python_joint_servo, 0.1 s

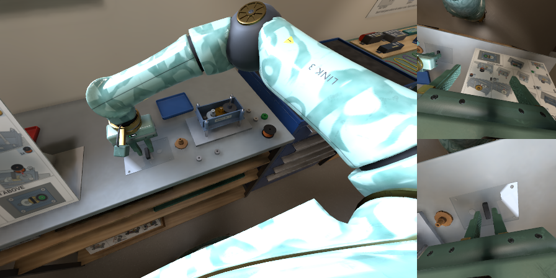R joints 109 -4 -113 79 126 -81 101, 477 70 855, 0 0 -100, -2 100 0, 25. L joints 147 68 -108 115 164 -132 95, 402 337 1106, 0 -1 -100, 1 100 -1, 110. Torso joints 255. Base. Head -21 55. Camera 168 -26 1279, 53 -20 -82, -36 -93 0
right.servo_j([1.899, -0.078, -1.976, 1.373, 2.198, -1.413, 1.769])
right.gripper.move(0.025)
left.servo_j([2.560, 1.195, -1.889, 2.005, 2.860, -2.310, 1.662])
left.gripper.move(0.110)
torso.move(0.255)
base.move(0.000, 0.000, 0.000)
head.move(-0.367, 0.963)

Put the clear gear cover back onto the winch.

right.servo_j([1.866, -0.085, -1.991, 1.358, 2.165, -1.391, 1.766])
right.gripper.move(0.023)
left.servo_j([2.561, 1.196, -1.890, 2.006, 2.862, -2.310, 1.664])
